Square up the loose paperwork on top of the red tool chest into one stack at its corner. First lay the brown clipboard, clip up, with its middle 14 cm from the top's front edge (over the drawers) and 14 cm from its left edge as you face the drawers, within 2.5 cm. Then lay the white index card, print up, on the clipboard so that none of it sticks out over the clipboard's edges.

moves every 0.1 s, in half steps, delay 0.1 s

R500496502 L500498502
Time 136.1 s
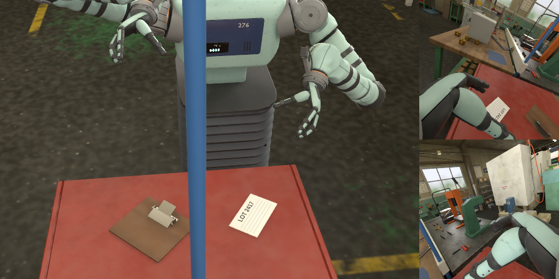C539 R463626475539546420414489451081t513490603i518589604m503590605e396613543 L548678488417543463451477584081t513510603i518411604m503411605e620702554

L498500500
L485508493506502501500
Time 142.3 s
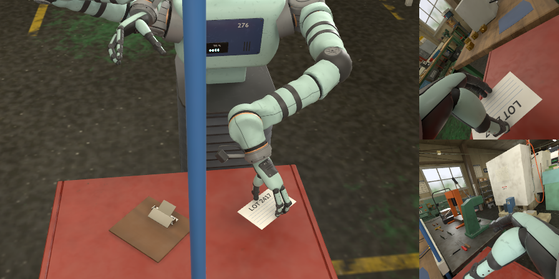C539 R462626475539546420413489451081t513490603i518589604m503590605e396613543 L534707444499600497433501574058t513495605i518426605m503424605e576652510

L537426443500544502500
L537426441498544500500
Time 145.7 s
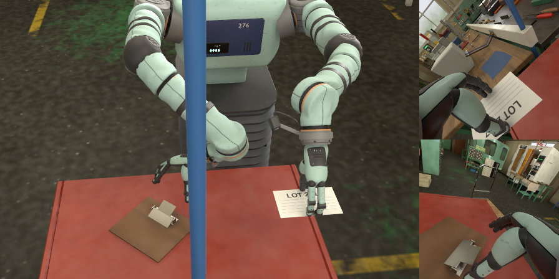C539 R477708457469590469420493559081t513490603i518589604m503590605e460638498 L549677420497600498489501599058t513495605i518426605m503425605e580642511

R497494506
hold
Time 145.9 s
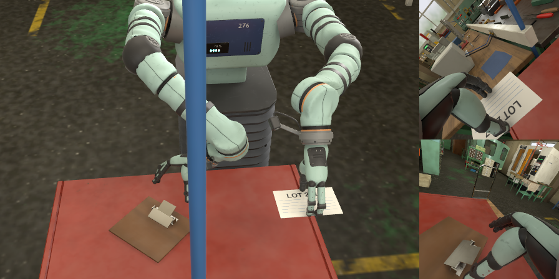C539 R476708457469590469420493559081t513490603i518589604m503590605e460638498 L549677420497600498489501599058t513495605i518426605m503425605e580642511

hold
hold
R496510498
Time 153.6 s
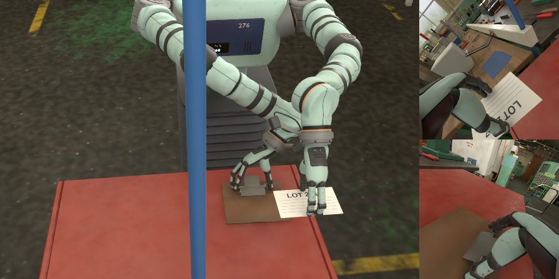C539 R528723475498590456401493489081t513491604i517587605m503589606e492647507 L549677420497600498489501599058t513495605i518426605m503425605e580642511

hold
hold
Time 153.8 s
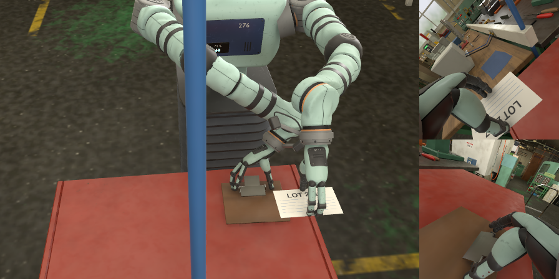C539 R528723475498590456401493489081t513490603i518588605m504590606e492647507 L549677420497600498489501599058t513495605i518426605m503425605e580642511

hold
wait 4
R500490504
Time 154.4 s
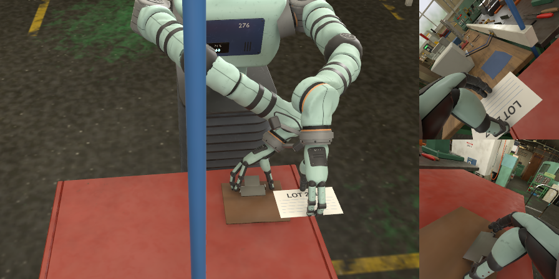C539 R528723475498590456401493489081t513490603i517586605m504590606e492647507 L549677420497600498489501599058t513495605i518426605m503425605e580642511

R499476512
R494458520
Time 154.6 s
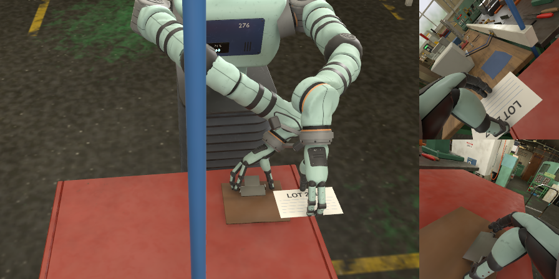C539 R528723475498590456401493489081t513490603i517586605m504590606e492646507 L549677420497600498489501599058t513495605i518426605m503425605e580642511

R489440529
R473430528
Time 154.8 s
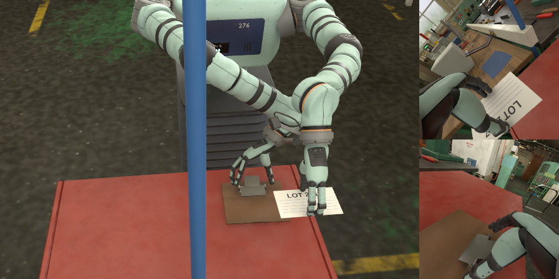C539 R528718477498590455401493489081t513490603i517586605m504590606e492642506 L549677420497600498489501599058t513495605i518426605m503425605e580642511

R440438517
R409448504
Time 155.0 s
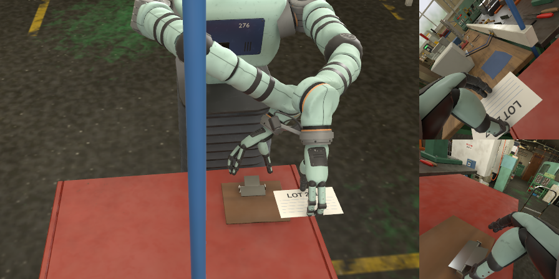C539 R525711480499589455401493489081t513490603i517586605m504590606e489635506 L549677420497600498489501599058t513495605i518426605m503425605e580642511

R394458494e400460479
R388466490e395468484
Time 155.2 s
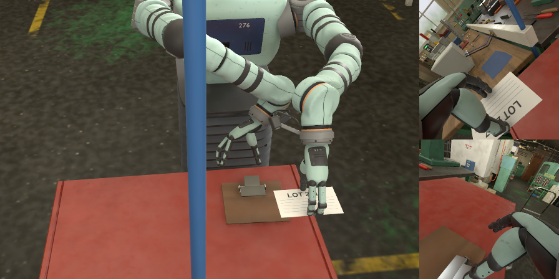C539 R516705481499589455401493489081t513490603i517586605m504590606e480629504 L549677420497600498489501599058t513495605i518426605m503425605e580642511

R386468490
R386464490 L497500510
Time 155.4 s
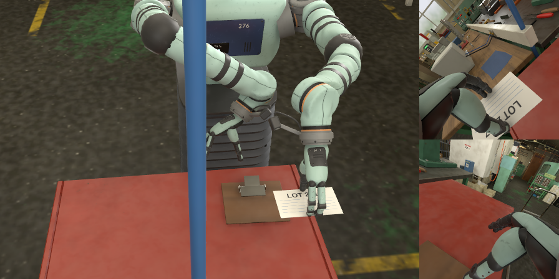C539 R504702479499589455401494489081t513490603i517586605m504590606e468625502 L549678420497600498489501599058t513495605i518426605m503425605e580643511

R388464492 L490512525
R392468492 L480528542
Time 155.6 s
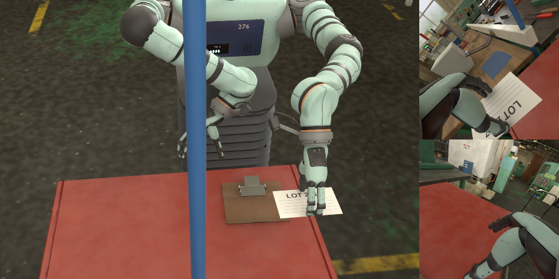C539 R491698478499590455401494489081t513490603i517586605m504590606e456620503 L549678420497600498489501599058t513495605i518426605m503425605e581643511

R400470493 L470548562500502500500
R416474492 L463564577
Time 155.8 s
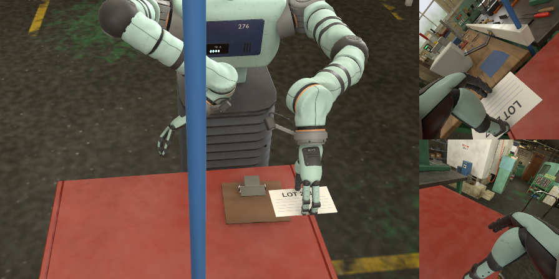C539 R479695477499590455401494489081t513490603i517586605m504590606e445616506 L546681424497600498489502599058t513495605i518426605m503425605e586645511

R440482495 L458570585
R462486499 L458574589e523528508
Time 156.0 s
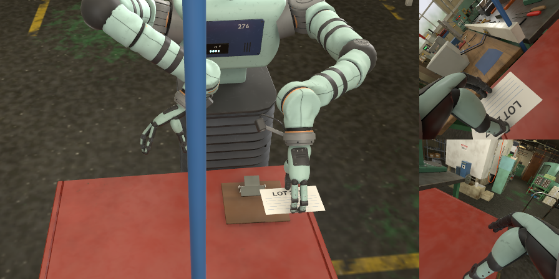C539 R470692476499590456401494489081t513490603i517586605m504590606e436614509 L542688432497600497490502599058t513495605i518426605m503425605e592648513

R482492500 L456576590e513528507
L456576588
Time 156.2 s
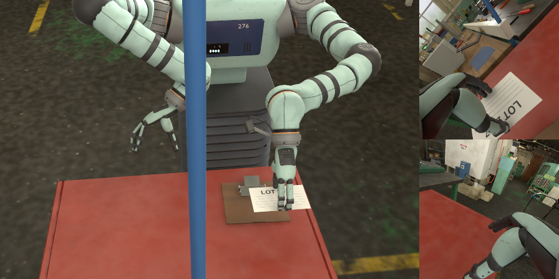C539 R465691476499590456401493489081t513490603i517586605m504590606e432612511 L537697442497600497490502599058t513495605i518426605m503425605e595651514

L461576579
L471570558
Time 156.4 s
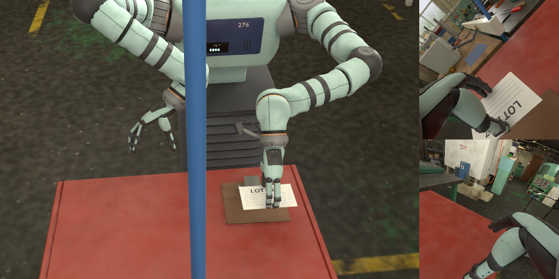C539 R465691476499590456401493489081t513490603i517586605m504590606e431612511 L532705451497600497490502599058t513495605i518426605m503425605e596654514

L485562531
L495550512
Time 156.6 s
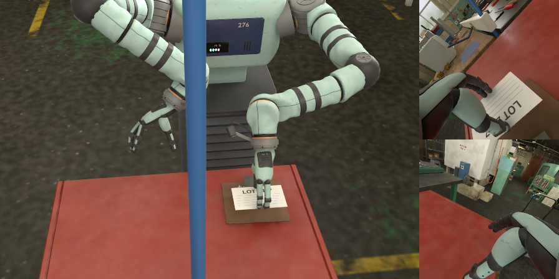C539 R465691475498590456401493489081t513490603i517586605m504590606e431612511 L529714458497600498490502599058t513495605i518426605m503425605e595659514

L500534504
L502520504
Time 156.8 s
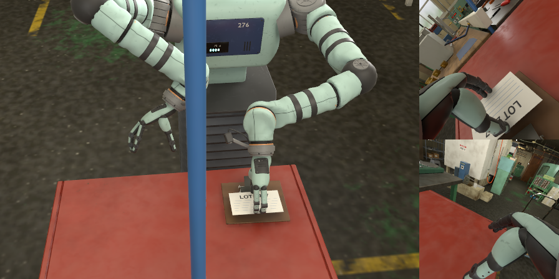C539 R465691475498590456401493489081t513490603i517586605m504590606e431612511 L528720459497600498490502599058t513495605i518426605m503425605e594663515

L502508504
L500500502
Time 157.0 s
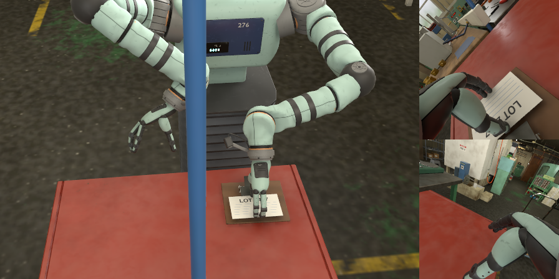C539 R465691475498590456401493489081t513490603i517586605m504590606e431612511 L528723459497600498490501599058t513495605i518426605m503425605e594664515

hold
hold
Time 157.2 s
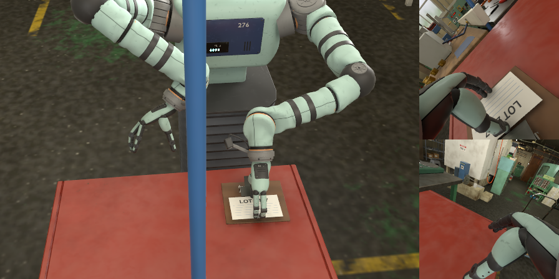C539 R465691475498590456401493489081t513490603i517586605m504590606e431612511 L528723459497600498490501599058t513495605i518426605m503425605e594665515

hold
L502496502
L502496500
L500496500
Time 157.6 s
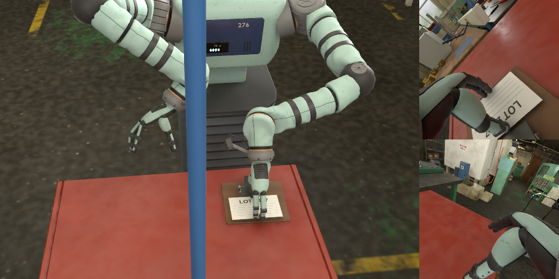C539 R465691475498590456401493489081t513490603i517586605m504590606e431612511 L528723459497600498490501599058t513495605i518426605m503425605e594665515

hold
hold
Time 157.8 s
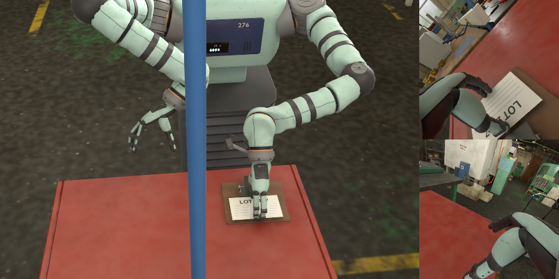C539 R465691475498590456401493489081t513490603i517586605m504590606e431612511 L528723459497600498490501599058t513495605i518426605m503425605e594665515

Lt501500500i500497500m500497500
Lt500499500m500492500
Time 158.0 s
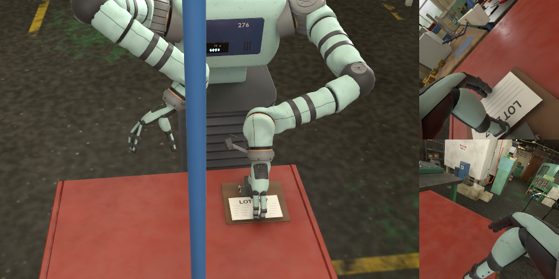C539 R465691475498590456401493489081t513490603i517586605m504590606e431612511 L528723459497600498490501599058t513495605i518426605m503425605e594665515

Lt500501500m500492500
Lt500501500i499498500m500492499
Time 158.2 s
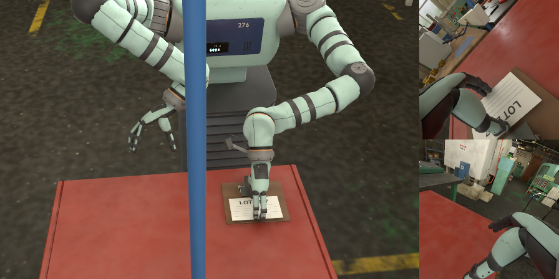C539 R465691475498590456401493489081t513490603i517586605m504590606e431612511 L528723459497600498490501599060t513495605i518424605m503420605e594665515

Lm500496500
Li500498500m500499500
